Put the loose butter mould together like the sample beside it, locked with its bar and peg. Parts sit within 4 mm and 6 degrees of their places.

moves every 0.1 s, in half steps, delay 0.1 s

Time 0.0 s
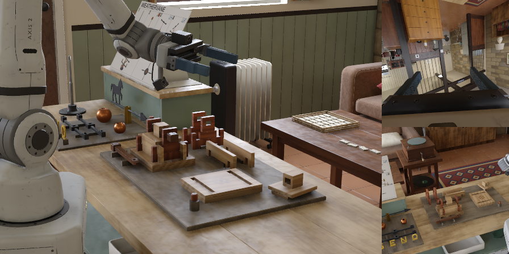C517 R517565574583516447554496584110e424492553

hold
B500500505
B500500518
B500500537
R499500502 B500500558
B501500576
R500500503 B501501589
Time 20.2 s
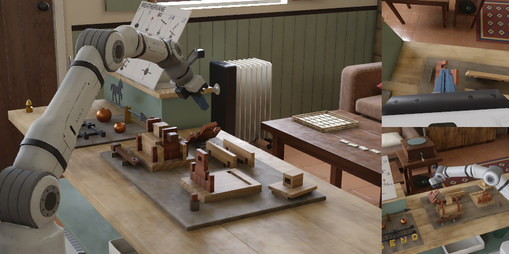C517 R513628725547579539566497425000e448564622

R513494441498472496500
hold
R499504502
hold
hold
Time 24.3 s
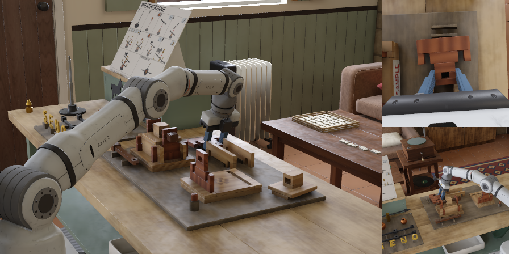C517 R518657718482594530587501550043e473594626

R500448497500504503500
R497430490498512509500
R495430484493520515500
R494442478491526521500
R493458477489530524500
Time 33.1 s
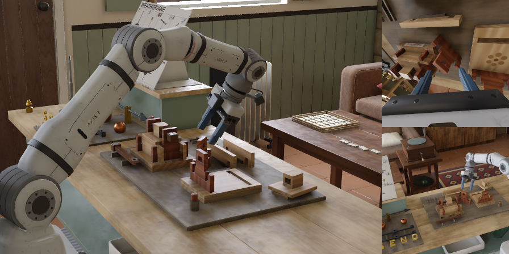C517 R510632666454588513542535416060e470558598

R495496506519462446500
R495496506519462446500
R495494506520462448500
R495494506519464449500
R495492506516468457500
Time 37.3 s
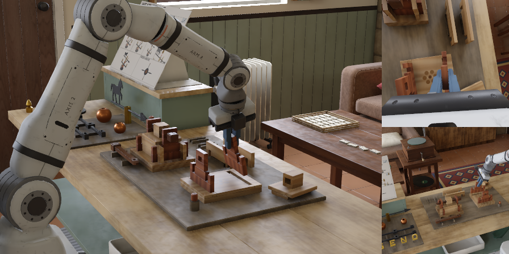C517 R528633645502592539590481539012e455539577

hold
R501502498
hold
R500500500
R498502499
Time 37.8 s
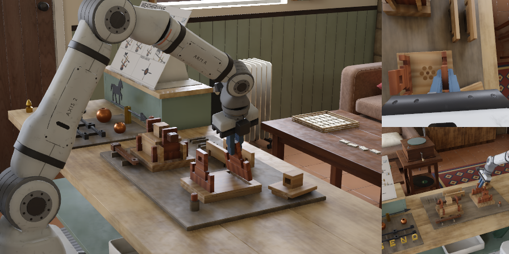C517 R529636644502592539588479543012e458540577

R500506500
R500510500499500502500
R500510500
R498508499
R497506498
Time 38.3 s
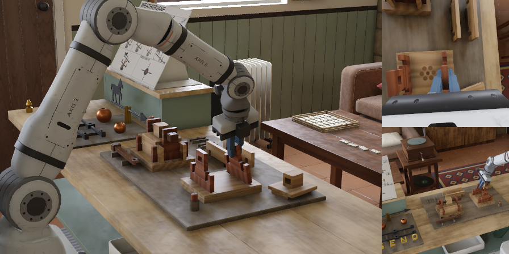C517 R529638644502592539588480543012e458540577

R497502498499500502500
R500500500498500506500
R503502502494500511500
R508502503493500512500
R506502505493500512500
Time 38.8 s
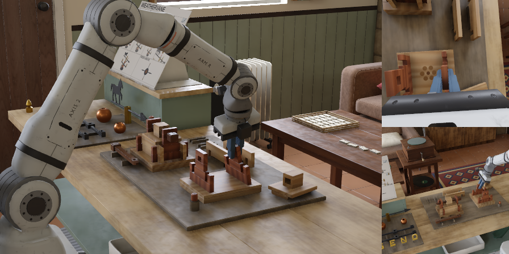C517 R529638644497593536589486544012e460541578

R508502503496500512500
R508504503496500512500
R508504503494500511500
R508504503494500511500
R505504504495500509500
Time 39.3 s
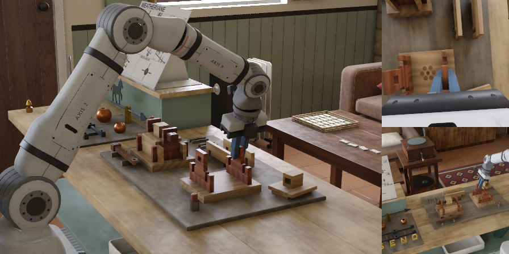C517 R531639645487594532590497544012e466546581

R503502500
hold
hold
R500502500498500499528
hold
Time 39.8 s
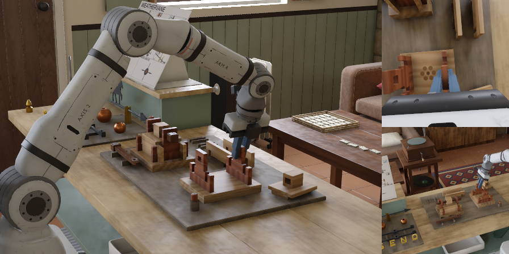C517 R531639645484594531590501544012e468548582

hold
hold
hold
hold
hold
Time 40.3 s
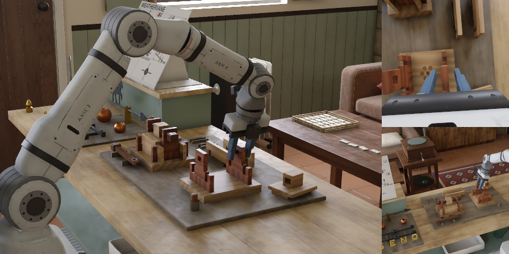C517 R531640645484594530590501544040e468548583

hold
R500486500
R500462500
R498442509
R494434521
R490450545
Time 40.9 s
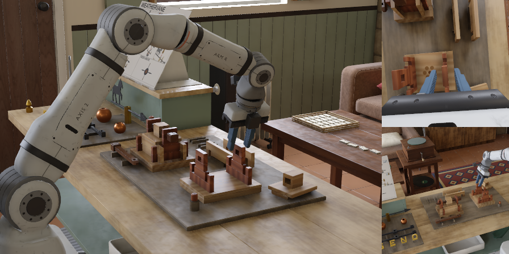C517 R531632646484594530590501544040e466546582

R485480572498500499500
R481512589
R479532595498500499500
R481540594498500499500
R481546594497500498500
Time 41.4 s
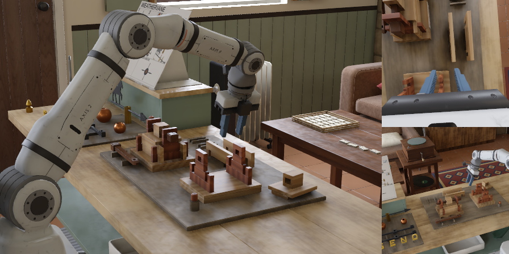C517 R527631666485595528590501544040e466550591

R482548592
R481548589
R484540576498500499500
R487530556
R493516532
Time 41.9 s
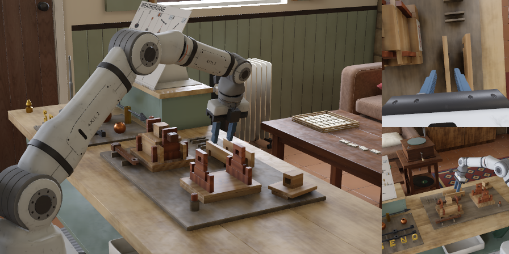C517 R523643688486596526590501545040e469562606

R497506513
hold
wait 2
R500500500
R499512502
R499534504
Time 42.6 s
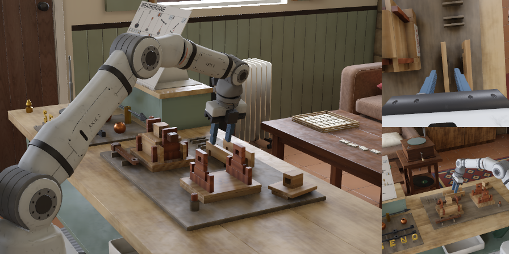C517 R522644691486596526590501544040e469565609

R498550506
R498550506
R498536503
R499516502501500498500
hold
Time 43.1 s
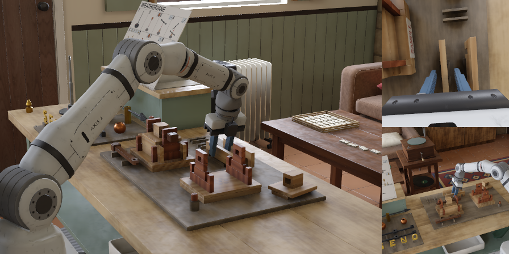C517 R522654692486596526590501544040e471569611

hold
hold
R500500500500500500460
hold
hold
hold
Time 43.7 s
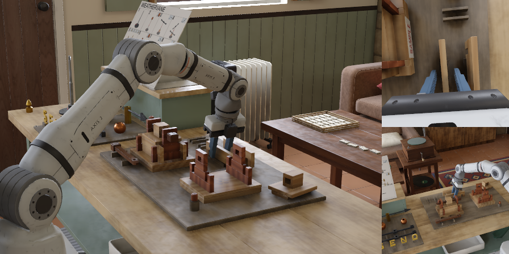C517 R522655692487596526590500544034e471569611

hold
hold
hold
hold
R498486499
R500460497500502500500
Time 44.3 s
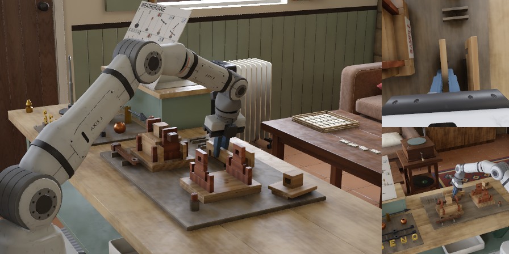C517 R522655692487596526590500544011e471569611

R499436489503508500500
R500424474503520500500
R501422456506532499500
R501424440507542498500
R501430430510550497500
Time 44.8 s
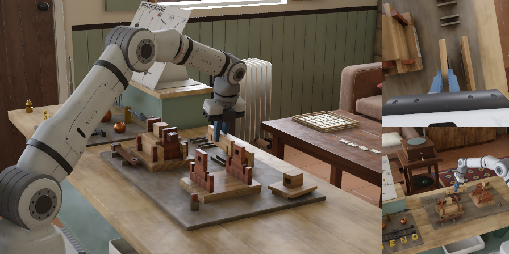C517 R522640687491595530595499532011e466559604

R500438424511554496500
R501444420511556496500
R501446417510558497500
R504450417510558497500
R505452415510558497500
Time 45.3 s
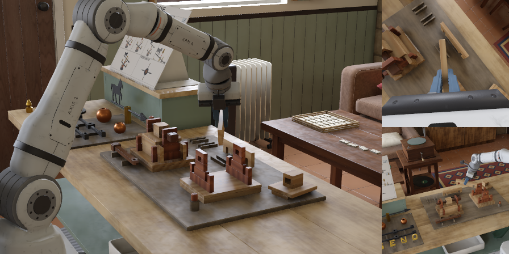C517 R522624668511592538599495484011e452540584

R502456416511558496500
R501462417511558496500
R502472418510556497500
R504484420510556497500
R503504421510554497500
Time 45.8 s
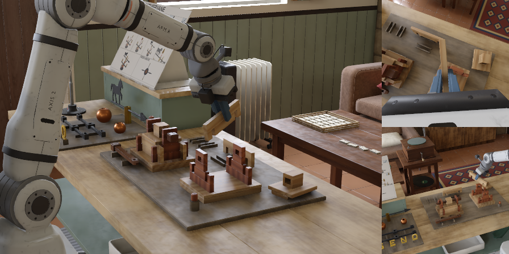C517 R523614646533587536577496437011e437531568

R501528427510550497500
R500552442507540498500
R501570460504528498500
R502572478503516500500
R500562490
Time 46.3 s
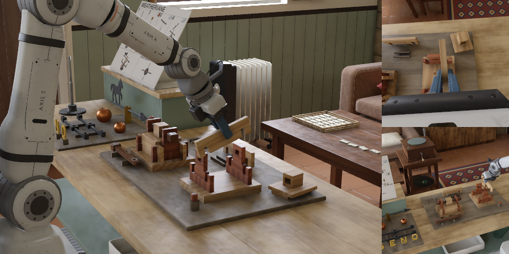C517 R523623629547584526547500412011e432529563

R500540497
hold
hold
hold
hold
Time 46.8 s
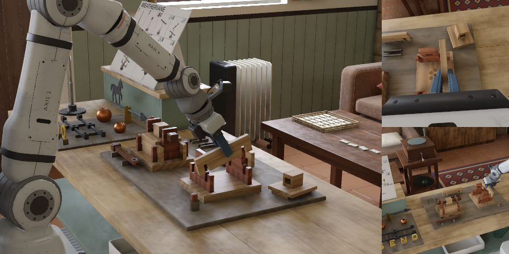C517 R523632628548584525545501411011e435530566

hold
R500502500
R502504501
R503508502498502499500
R503508502
R503508502
R503504502
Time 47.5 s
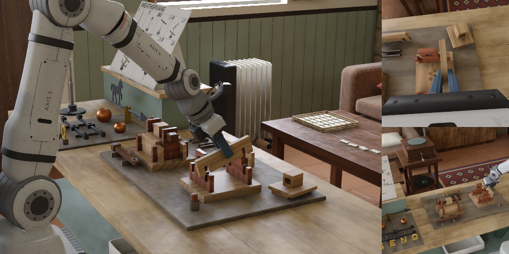C517 R524633629549584524544500410011e436530567

R506502502
R506500502
R506502502499500502500
R506506502497500508500
R503510502494500511500
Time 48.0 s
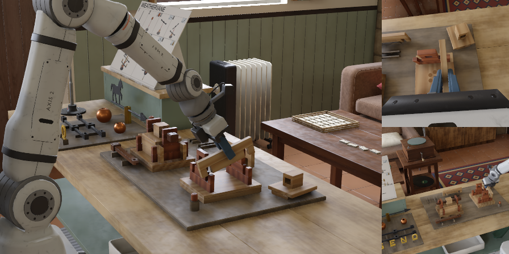C517 R525634629548584524544500410011e438531568

R503512502495500514500
R502512501495500514500
R500512500495500514500
R498512499492498514500
R498512499493498512500
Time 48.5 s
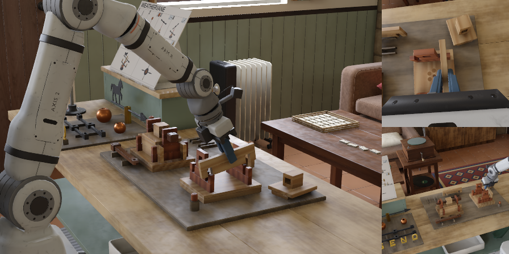C517 R526637630538590520544501410011e442533571

R500508500497500508500
R500504500
R502502501499500502500
R503502502
R505502504499500502500
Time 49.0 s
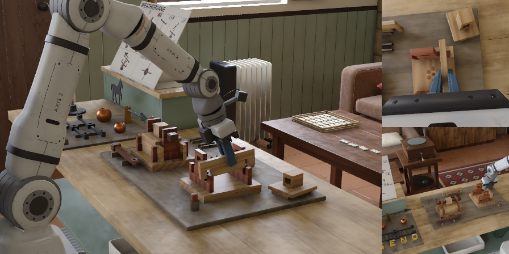C517 R526639630532593517545500411011e445534573

R503500502498500503500
R502504501498500506500
R500506500495500506500
R498508499492500504500
R500510500489500501500
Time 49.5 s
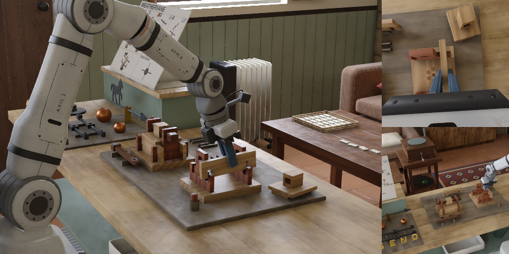C517 R526640630529595514545500410011e447535574

R500512500490500500500
R502510501493500499500
R500510500496500499500
hold
hold
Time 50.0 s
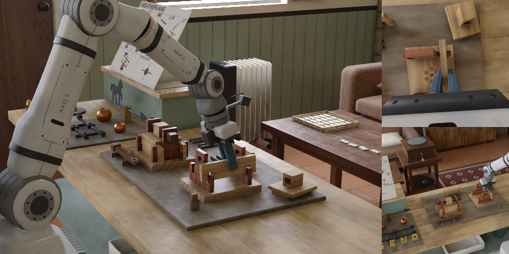C517 R526643630529596507545493411011e449536577

hold
R500500500
R499504502
R499508502
R498508503
hold
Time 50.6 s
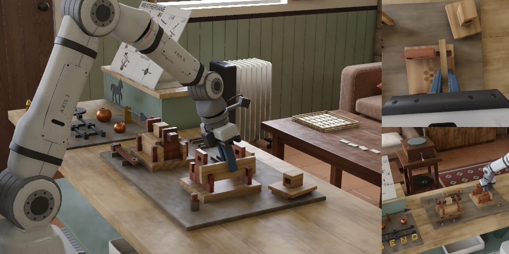C517 R526644630529596507545493411011e449536577

R496504505
R496506505
R499508504504502501500
R500508503506500502500
R499508502508500503500
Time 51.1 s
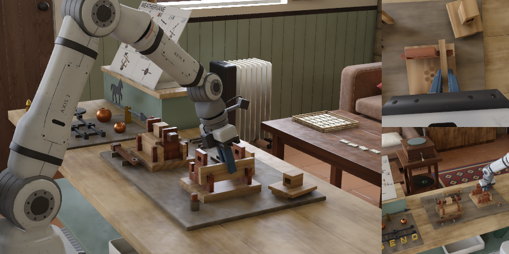C517 R526645631529596508544494411011e450537578

R498512499508500503500
R498512499506500505500
R500512500
R500510500
R500512500
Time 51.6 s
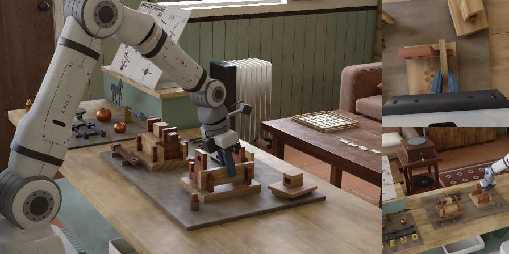C517 R526648631526596513544500410011e451537577

R500510500
hold
R500502500
hold
hold
R500500500
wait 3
R500500500500500500529
hold
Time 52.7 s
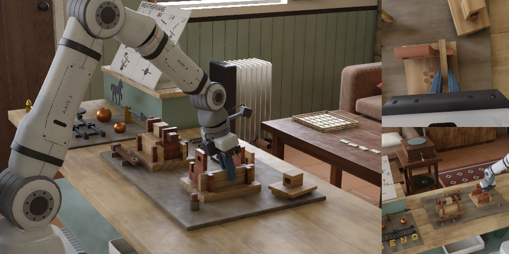C517 R526649631525596513544500410011e452538578

hold
hold
hold
hold
R500494500
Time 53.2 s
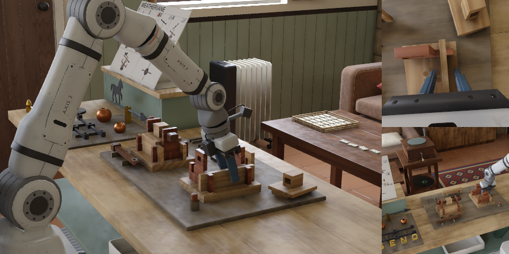C517 R526650631525596513544500410040e452538578

R500474500
R500450500
R501430506500494500500
R502422517500488500500
R505424536500476500500
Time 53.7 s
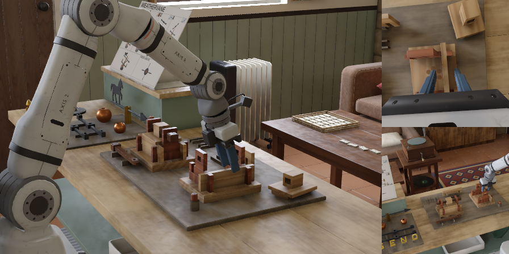C517 R526641631525596513546500411040e448536575

R507434556500464500500
R512454575500450500500
R513472588500442500500
R514490597503436500500
R512502598503434500500
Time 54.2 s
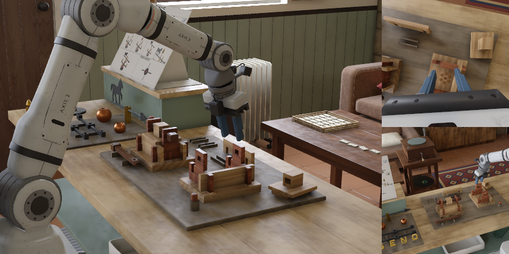C517 R528626647519596521574500433040e450537579

R515512598501434498500
R514518599500432500500
R513520601502432501500
R514524599503432500500
R512528595503434500500
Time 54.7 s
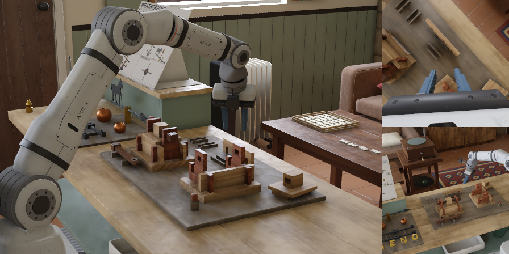C517 R532629673503596529599501486040e464550594

R512534593503436500500
R512544583503442500500
R509552567503452500500
R505550542501470498500
R504540521501486498500
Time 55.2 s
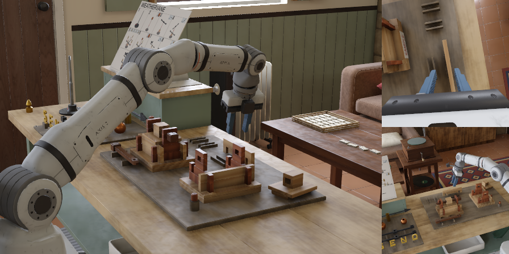C517 R534638695487595528592501539040e477577612

R501520506
hold
hold
hold
R502522501
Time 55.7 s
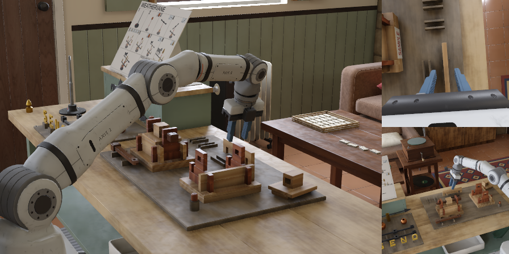C517 R535644698486595528589500545040e479582615

R500544503
R498554506
R498546506
R498528503
hold
